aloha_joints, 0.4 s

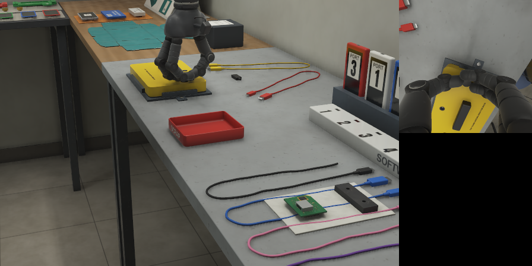R joints -7 128 -7 122 -57 25 -22, 531 -589 890, 0 1 -100, -87 49 1, 1, tips 0 -15 159, 15 -1 155, -15 19 161. Torso joints 498. Base. Camera -637 -1195 1278, 83 41 -37, 44 -90 -1
[-0.116, 2.234, -0.116, 2.125, -0.994, 0.428, -0.377, 0.01, 0.000, -0.015, 0.159, 0.015, -0.001, 0.155, -0.015, 0.019, 0.161, 0.498, 0.000, 0.000, 0.000]

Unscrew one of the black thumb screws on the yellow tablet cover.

[-0.151, 2.304, -0.155, 2.121, -0.899, 0.448, -1.162, 0.00, 0.000, -0.002, 0.150, 0.015, -0.003, 0.154, -0.015, 0.002, 0.153, 0.500, 0.000, 0.000, 0.000]
